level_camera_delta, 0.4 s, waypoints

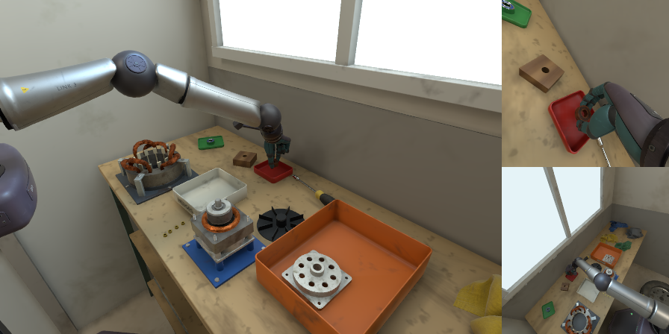R 52 493 851, 0 100 0, 32 0 95, 26, tips 14 26 124, 23 67 125, 5 67 125, -10 43 56, -22 42 51. Base. Camera 1360, -3 51 86, 100 5 0

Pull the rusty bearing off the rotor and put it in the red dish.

R501522499500499500487t503530489i498484495m500485494r500500500l500500500 B500499500
